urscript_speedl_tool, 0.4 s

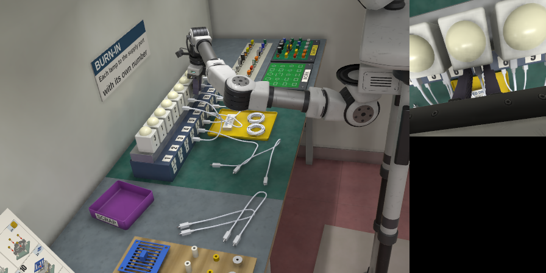R -133 783 1505, -17 98 5, 31 0 95, 20. Base. Camera 926, -7 56 83, 99 13 0

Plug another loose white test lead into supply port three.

speedl(in_tool([-0.146, -0.126, -0.067, 0.11, -0.01, -0.61]), a=5)
rq_move(209)
set_base([0.000, 0.000, 0.000])
